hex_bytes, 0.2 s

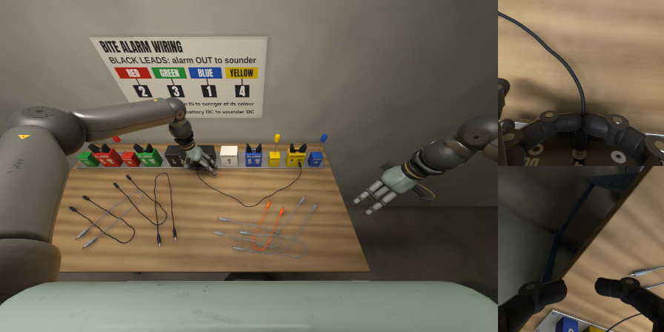R 447 534 297, -15 98 9, -77 -6 -64, 25, tips 0 -22 129, 23 102 129, 0 20 131, -23 103 129. L -237 621 465, 5 100 -6, -100 5 1, 0, tips 0 10 130, 23 -78 146, 0 -6 132, -23 -77 146. Base. Head 0 52. Camera 662, 0 79 62, 100 0 0

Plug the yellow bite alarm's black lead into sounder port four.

800800800800800800CE28008008008008008008008008008008008007AC7F67CE7F87A5836FFF8007DD7EB8007F27F28008327D2800800800800800800800800
